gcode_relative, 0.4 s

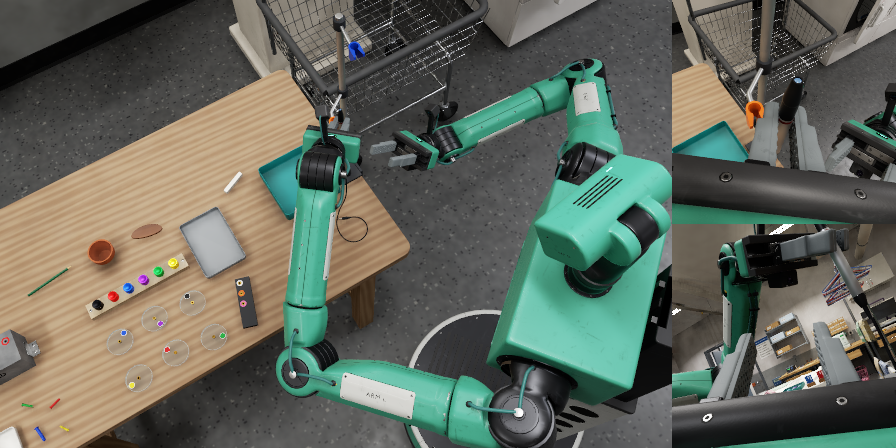R 486 -208 426, 49 69 53, 87 -40 -28, 50. L 585 -203 506, 16 -85 -51, -98 -18 -1, 11. Camera 268 472 1628, 19 -37 -91, -92 -38 -4

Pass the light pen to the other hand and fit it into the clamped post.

T1 G91 G1 X0.4 Y-0.5 Z-0.3
T2 G91 G1 X27.7 Y-33.6 Z4.8 A0.5 B0.2 C0.0 S0.0
